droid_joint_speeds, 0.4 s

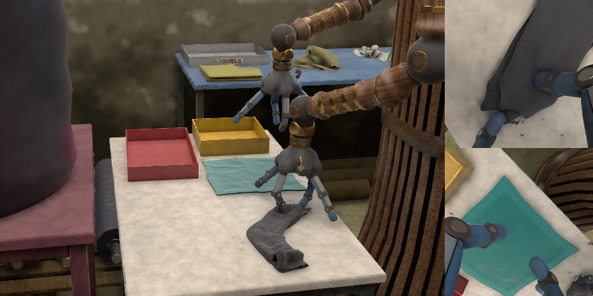R joints -38 -43 23 114 16 -74 -73, 246 -329 161, 0 0 -100, 2 100 0, 49, tips 0 -35 179, 146 0 157, 0 34 178, -146 0 157. L joints -81 -11 20 77 -1 -67 -88, 289 -8 20, 7 4 -100, 86 50 8, 64, tips 0 42 178, 144 0 159, 0 -41 178, -146 0 158. Torso joints 773. Base. Camera 815 1563 808, -18 -92 -35, -98 19 1

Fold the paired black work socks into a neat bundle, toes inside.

[0.00, 0.00, 0.00, 0.00, 0.00, 0.00, 0.00, 0.75, 0.000, 0.000, 0.000, 0.000, 0.000, 0.000, 0.000, 0.000, 0.000, 0.000, 0.000, 0.000, 0.01, 0.00, 0.01, -0.02, -0.04, 0.02, 0.00, 0.96, 0.000, -0.068, -0.033, -0.015, 0.000, 0.011, 0.001, 0.091, -0.049, 0.018, 0.000, 0.014, 0.000, 0.000, 0.000, 0.000]
